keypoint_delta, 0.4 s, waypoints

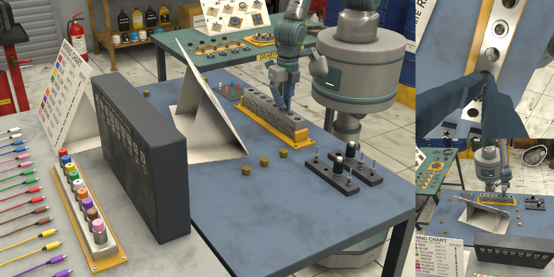R 241 632 1300, 1 100 1, 88 -1 48, 3. Base. Camera 726, -1 50 87, 100 2 0

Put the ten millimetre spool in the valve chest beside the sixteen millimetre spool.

R500500498488501496513500510 B500500500
